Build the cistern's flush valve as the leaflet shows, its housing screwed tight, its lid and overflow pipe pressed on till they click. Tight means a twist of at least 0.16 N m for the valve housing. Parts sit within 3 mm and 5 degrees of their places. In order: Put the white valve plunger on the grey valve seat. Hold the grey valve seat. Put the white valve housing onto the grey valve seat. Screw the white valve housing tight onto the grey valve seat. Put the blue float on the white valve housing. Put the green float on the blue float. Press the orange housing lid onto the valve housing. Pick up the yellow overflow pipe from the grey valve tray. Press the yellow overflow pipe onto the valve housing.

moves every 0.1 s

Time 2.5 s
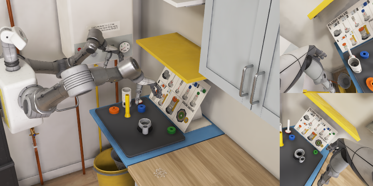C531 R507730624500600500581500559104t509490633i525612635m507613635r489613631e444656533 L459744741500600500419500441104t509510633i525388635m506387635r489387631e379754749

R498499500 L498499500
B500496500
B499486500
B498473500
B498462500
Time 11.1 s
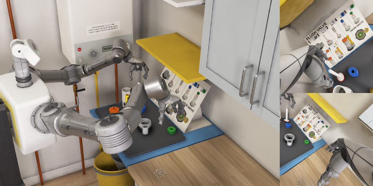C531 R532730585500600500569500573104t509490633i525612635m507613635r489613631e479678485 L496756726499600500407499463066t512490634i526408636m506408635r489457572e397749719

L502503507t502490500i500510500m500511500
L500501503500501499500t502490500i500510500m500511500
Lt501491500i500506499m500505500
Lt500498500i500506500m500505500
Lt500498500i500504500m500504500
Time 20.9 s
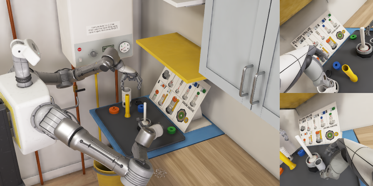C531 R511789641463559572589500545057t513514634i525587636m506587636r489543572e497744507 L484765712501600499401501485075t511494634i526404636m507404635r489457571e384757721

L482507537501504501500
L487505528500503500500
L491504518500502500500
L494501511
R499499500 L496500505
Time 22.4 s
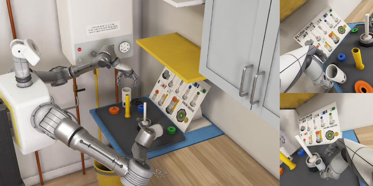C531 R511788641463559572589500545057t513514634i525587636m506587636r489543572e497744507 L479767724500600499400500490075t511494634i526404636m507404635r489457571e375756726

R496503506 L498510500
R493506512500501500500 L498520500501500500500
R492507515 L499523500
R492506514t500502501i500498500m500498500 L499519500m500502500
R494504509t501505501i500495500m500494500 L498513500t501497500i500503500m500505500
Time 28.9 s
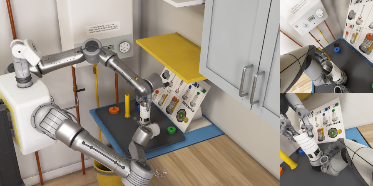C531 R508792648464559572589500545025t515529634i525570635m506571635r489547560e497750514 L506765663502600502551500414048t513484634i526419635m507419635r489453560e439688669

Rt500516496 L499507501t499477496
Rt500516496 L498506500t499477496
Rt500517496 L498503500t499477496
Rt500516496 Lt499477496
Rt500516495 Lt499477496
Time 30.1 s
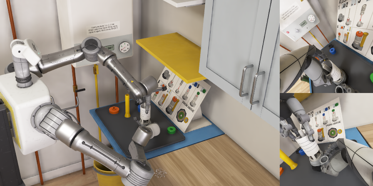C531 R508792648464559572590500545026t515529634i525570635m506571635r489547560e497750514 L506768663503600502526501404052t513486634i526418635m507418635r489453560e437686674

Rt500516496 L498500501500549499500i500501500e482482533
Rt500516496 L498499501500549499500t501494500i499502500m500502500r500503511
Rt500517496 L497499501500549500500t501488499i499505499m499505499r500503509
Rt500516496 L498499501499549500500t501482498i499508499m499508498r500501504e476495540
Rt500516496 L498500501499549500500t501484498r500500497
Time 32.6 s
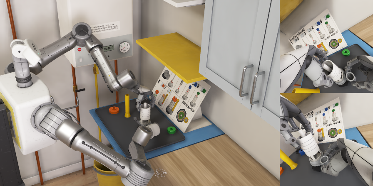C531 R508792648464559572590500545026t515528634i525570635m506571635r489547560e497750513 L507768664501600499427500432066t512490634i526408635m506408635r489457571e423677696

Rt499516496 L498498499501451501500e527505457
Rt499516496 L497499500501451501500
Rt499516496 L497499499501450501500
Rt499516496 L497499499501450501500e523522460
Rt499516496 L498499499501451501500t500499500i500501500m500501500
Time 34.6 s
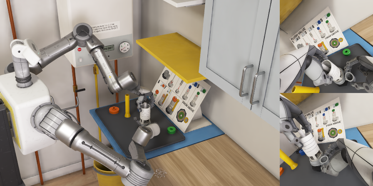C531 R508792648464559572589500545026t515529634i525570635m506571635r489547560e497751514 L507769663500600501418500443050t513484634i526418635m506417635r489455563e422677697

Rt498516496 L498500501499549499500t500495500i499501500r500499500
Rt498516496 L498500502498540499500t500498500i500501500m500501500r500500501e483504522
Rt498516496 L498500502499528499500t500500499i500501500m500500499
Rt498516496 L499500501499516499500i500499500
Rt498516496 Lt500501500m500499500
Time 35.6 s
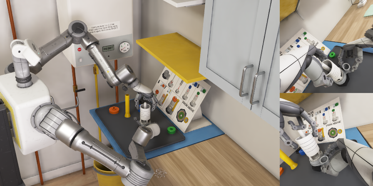C531 R508792648464559572589500545026t515528634i526570635m506571635r489547560e497751513 L507769663501600500400501503063t512490634i526411636m506411635r489456565e414678707

Rt498516495 L498498500500499500500r500501505
Rt498516495 L498497500500491500500t500499500r500500504
Rt498516496 L498496500500481500500
Rt498516496 L498497500500469500500e513499485
Rt498516496 L499498500500459500500
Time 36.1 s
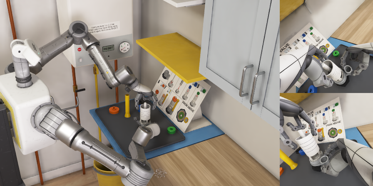C531 R508792648464559572589500545026t515528634i526570635m507571635r489547560e497751513 L507768663501600499403500476066t512490634i526408636m506408635r489456571e416678705

Rt498516496 L499499500500454500500e524497468
Rt498516496 L498499500501453501500
Rt498516496 L498498500501453501500
Rt498516496 L498499500501453500500e526507460
Rt498516496 L498499500501452500500
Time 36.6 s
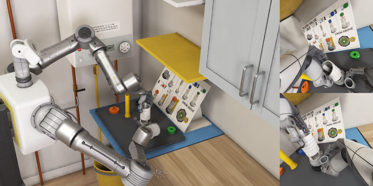C531 R508792648464559572589500545025t515528634i526570635m507571635r489547560e497751513 L507768663501600498449499414066t512490634i526408636m506408635r489456571e428678687

Rt498516496 L497499500501453501500
Rt498516496 L497499499501453501500e521520462
Rt498516496 L497499499501455501500t500499500i500501500m500501500
Rt498516496 L498499499500464501500t501495500i500505500m500505500
Rt498516496 L498499500500475501500
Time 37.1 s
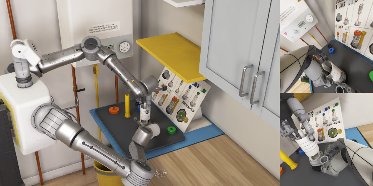C531 R508792648464559572589500545026t515528634i526570635m507571635r489547560e497751514 L507768663501600499536499407064t512489634i526410636m506409635r489456571e438686671

Rt498516496 L497500500500487501500i500505500m500505500
Rt498516496 L497501500501497500500t500501500i500505500m500505500
Rt498516496 L498501501501508500500t500499500i500501500m501500500
Rt498516496 L499501501500519500500t501490499i499504499m500503499r500500499e497493507
Rt498516496 L499500501500532500500t502474496i499511498m500510498r500500497
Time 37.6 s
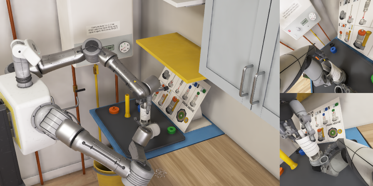C531 R508792648464559572589500545026t515528634i526569635m507571635r489547560e497751514 L507769663500600500539500408056t512487634i526416636m507415635r489456571e438687671

Rt498516496 L498500500500543500500t504461490i498518496m499517495
Rt498516496 L497500501500548500500t503465491i499515497m500516496r500500497e483483531
Rt498516496i498494498 L498500501500549499500t502472494i499512498m500513497r500500497
Rt498516496 L498500501500548499500t501479496i499509499m500510498r500500497
Rt498516496m500491497 L498500502499548500500t501484498i499506500m500508499r500499497e478495538
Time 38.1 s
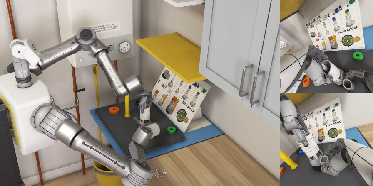C531 R508792648464559573589500545026t515529634i526570635m507571635r489547560e497751514 L507769663500600501451501413048t513482634i526419635m507417635r489456566e428678687

Rt498516496 L498500502499549500500t500488499i499504500m500505500r500499497
Rt498516496 L498500501499549499500t500491499i499503500m500504500r500499497e476503538
Rt498516496 L498501502499549499500t500493499i499502499m500503499r500499497
Rt498516496 L498501502499547500500t500495500i500501500m500502500r500499499
Rt498515496 L498500502499537500500t500498500i500501500m500501500r500500501e486501516
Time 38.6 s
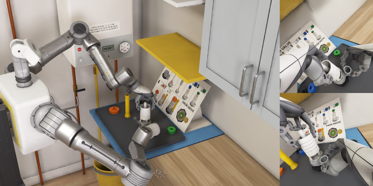C531 R508792648464559572589500545026t515529634i525570635m507571635r489547560e497750514 L507769662500600501401500485050t513484634i526418635m507417635r489454562e416678705

Rt498515496 L499500502499525499500t500500501i500500501m500500501
Rt498516496 L499500502499513499500t500501500
Rt498515496 Li500499500m500499500
Rt498516496 Lt500500499m500498499
Rt498516496 Lt500502499i500497499m500496499
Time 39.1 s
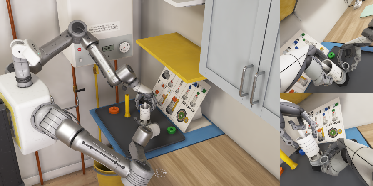C531 R508792648464559572589500545026t515529634i525570635m507571635r489547560e497751513 L507769663501600500400501509053t513486634i526417636m507415636r489455563e413677707

Rt498516496 Lt499506500i500492500m500493500r500501503
Rt498516496 Lr500501505
Rt498516496 Lt499503500r500501506
Rt498516496 Lr500501505
Rt498516496 L498498500500498500500t500499500
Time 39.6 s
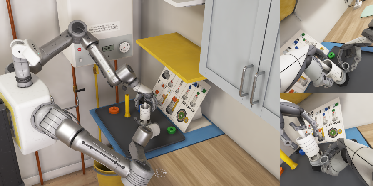C531 R508792648464559572589500545026t515529634i525570635m507571635r489547560e497751513 L507769663501600500400501509066t512491634i526409636m507409636r489456569e413677707

Rt498516496 L498497500500490500500
Rt498516496 L499496500500478500500r500500501e507501493
Rt498516496 L499497501500462500500e515500483
Rt498516496 L499498500500450500500
Rt498516496 L498499499500445500500e529500462
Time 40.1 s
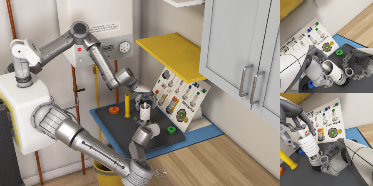C531 R508792648464559572589500545026t515529634i525570635m507571635r489547560e497751513 L507768663501600499410500456065t512490634i526409636m507409636r489457571e419677701

Rt498516496 L498499500501444500500
Rt498516496 L498498501502444501500e530504452
Rt498516496 L498499500501444501500
Rt498516496 L498499499501444501500
Rt498516496 L497499499501448501500t500498500i500502500m500503500e523521458
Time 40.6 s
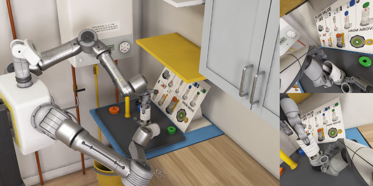C531 R508792648464559572589500545026t515529634i525570635m507571635r489547560e497751514 L507768663501600499484499401065t512490634i526409636m507409636r489457571e433681680

Rt498516496 L497499500501461501500t501496500i500504500m500505500
Rt498516496 L497499500501476501500t501496500
Rt498516496 L497500500501489501500t501496500i500505500m500505500
Rt498516496 L498501500501500500500t500501500i500505500m500505500
Rt498516496 L499502501500510500500t500494499i499503499m499503499
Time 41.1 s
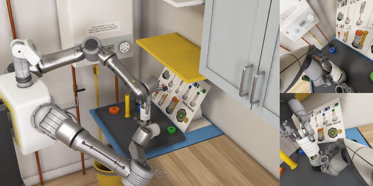C531 R508792648464559572589500545026t515529634i525570635m507571635r489547560e497750514 L506769663500600500533500406056t512487634i526415636m507416636r489457571e438686671

Rt498516496 L499501501500521500500t501481498i499507499m499507498r500500497
Rt498516496 L498500501500535500500t503465492i498515497m499515495e489485520
Rt498516496 L498500501500545500500t503467493m500515496r500500497
Rt498516496 L498500501500549500500t502469493i499514497m500515496r500500497
Rt498516496 L498500501500549499500t502474495i499512498m500513497r500500497e479491537
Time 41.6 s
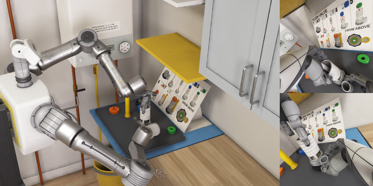C531 R508792648464559572589500545026t515529634i525570635m507571635r489547560e497751514 L507769663500600500467500405048t513483634i525419635m506418635r489457568e431679683

Rt498516496 L499500501499549499500t501480497i499509499m500510498r500500497
Rt498516496 L499500501499549500500t500485498i499505500m500507499r500499497e476499539
Rt498516496 L498500501500549500500t500489499i499504500m500505499r500499497
Rt498516496 L498500501499549499500t500492499i500502500m500503500r500499497e476505535
Rt498516496 L498500501499550499500t500494500i500502500m500503500r500499498
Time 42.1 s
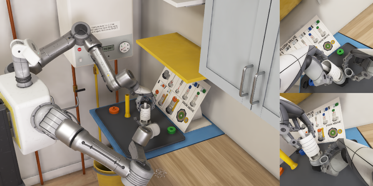C531 R508792648464559572589500545026t515529634i525570635m507571635r489547560e497751514 L507769663500600501405500469050t513484634i526418635m506418635r489455563e418677702

Rt498516496 L498500502499546499500t500496500i500501500m500502500
Rt498516496 L498500502499535500500t500499500i500501500m500501500r500500501e493493504
Rt498516496m499491497 L499500502499523500500t500500499i499500500m500500499
Rt498516496 L499500500499511500500t500501500i499500500m500499500
Rt498516496 L498499501499503500500i500499500
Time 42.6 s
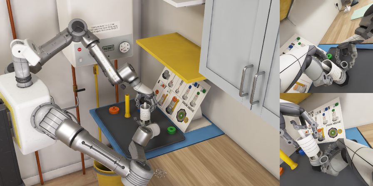C531 R508792648464559572589500545026t515529634i525570635m507571635r489547560e497751514 L507770663500600501403500524052t513486634i525417636m506417635r489455563e414674705

Rt498516496 Lt500501500i500499500m500498500
Rt498516496 L498499500t499503500i500496500m500496500
Rt498516496 Lt499506500i500492500m500492500r500501503
Rt498516496 Lt499504500i500492500r500501506
Rt498516496 Li500496500r500501506
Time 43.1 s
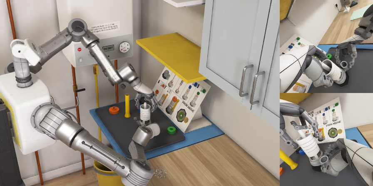C531 R508792648464559572589500545026t515529634i525570635m507571635r489547560e497751513 L507770663500600500403500524063t512490634i526411636m507411635r489456564e414674705

Rt498516496 L498499499r500500505
Rt498516496 Lr500500503
Rt498516496
Rt498516496i500494499
Rt498516496 Lt500499500
Rt498516496 L499498500500494499500
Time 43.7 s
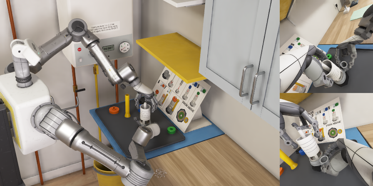C531 R508792648464559572589500545026t515529634i526570635m507571635r489547560e497751513 L507770663500600500403500524066t512490634i526408636m507409635r489456571e414674705

Rt498516496i499494498 L499496500500485499500
Rt498516496 L498497501500471500500e505508499
Rt498516496 L498498500500458500500
Rt498516496 L499499499500451500500e520503478
Rt498516496 L499499500500448500500
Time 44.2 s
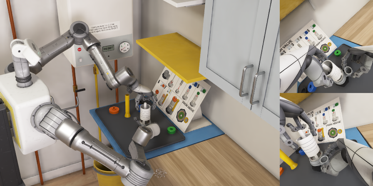C531 R508792648464559572589500545026t515529634i526570635m507571635r489547560e497751513 L507769663500600499406500465065t512490634i525408636m506409635r489456571e418678703

Rt498516496 L498499500501448500500e528498460
Rt498516496 L498499500501448500500
Rt498516496 L498499500501448501500e528507455
Rt498516496 L497499500501449501500
Rt498516496 L497499500501449501500
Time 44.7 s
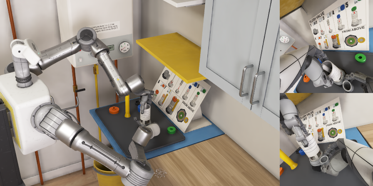C531 R508792648464559572589500545026t515529634i526570635m507571635r489547560e497751514 L507769663501600499478499403065t512490634i525408636m506409635r489456571e431679683

Rt498516496 L497499499501449501500m500501500e523522458
Rt498516496 L498499499501457501500t501496500i500504500m500504500
Rt498516496 L498499498501470501500t501493500i500507500m500508500
Rt498516496 L497500500500484501500t502490500i500510500m500506500
Rt498516496 L498501501t501496500i500505500m500505500
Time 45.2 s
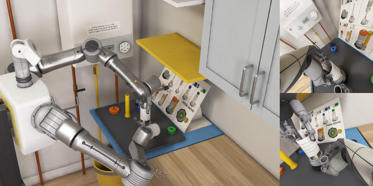C531 R508792648464559572589500545026t515529634i526570635m507571635r489547560e497750514 L506769663501600500543499410054t513485634i525415636m506415635r489456571e438687669

Rt498516496 L498501501500505500500t500501500i500505500m500505500
Rt498516496 L498502501501515500500t500490499i500504499m500505499
Rt498516496 L499501501501528500500t502474495i499511498m500510497r500500497
Rt498516496 L499500500500541500500t504459489i498517496m500515495e488483523
Rt498516496 L499500501500548500500t504460489i498518496m500516495r500500497
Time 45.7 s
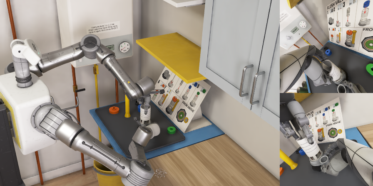C531 R508792648464559572589500545026t515529634i526570635m507571635r489547560e497751514 L507770663500600500505500400048t513483634i525419635m506418635r489456569e435683676

Rt498516495 L499500501500550499500t504460489i498520496m500518495r500500497
Rt498515495 L499500501499551499500t503463490i498519496r500500497e478489538
Rt498515495 L499500500499551500500t503466492i499517497m500516496r500500497
Rt498515496 L499500500499550500500t502471494i499513498m500512497r500499497
Rt498515496 L498500500499550499500t501477496i499511498m500510498r500499497e475503539
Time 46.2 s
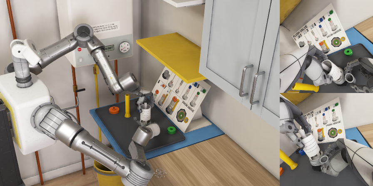C531 R508792648464559572590500545026t515529634i526570635m507571635r489547560e497751514 L507770663499600501422500437048t513483634i526419635m507419635r489456564e423677695

Rt498515496 L498500500499550499500t501482497i499508498m500508498r500499497
Rt498516496 L498500500499550500500t501486498i499506499m500506499r500499497e480503526
Rt498516496 L498500500499542500500t501487498
Rt498517496 L498500500499530499500t501484498i499510499m500508498r500498499
Rt498517496i499496499m500494498 L498500500498517499500t501477496i499515498m500512497r500499500
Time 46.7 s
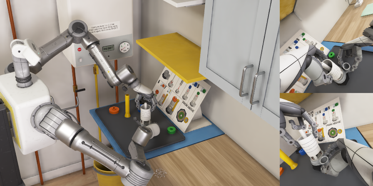C531 R508792648464559572590500544026t515527634i526568634m506569634r489547560e497751513 L507770663501600501401500512048t513482634i525417636m506418635r489454560e414677706

Rt499518495 L498500500498507500500t502474495i499517497m500513496
Rt499519495 Lt502475494
Rt499519495 Lt501476495
Rt499517496i500498500m500496499 Lt501478496i499516497m500511497
R500499500t499508499i500499500m500498500 L498500500500502500500t500490499i500507499m500505499
Rt500499500i500501500m500500501 L498499500t500500499i500499500m501500500
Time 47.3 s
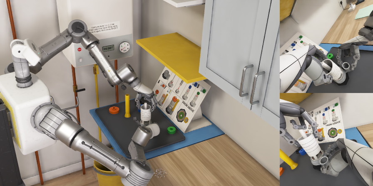C531 R508792648464559573590500544027t514525635i525568635m506569634r489547560e497751513 L507769663501600500401501517049t513482634i525416636m506418635r489454561e414677707

R501498499m500501500 Lt500501500m500499500
L498498500i500499500m500499500
R500498499t500500499i500501500m500501499 Lt500501500m500499500
R499498498t500499500i500502500m500502500 L498497499t500501500i500498500m500498500
R499498498t499496499i500507500m500507500r500499502 L498496499t499505500i500495500m500494500r500501502
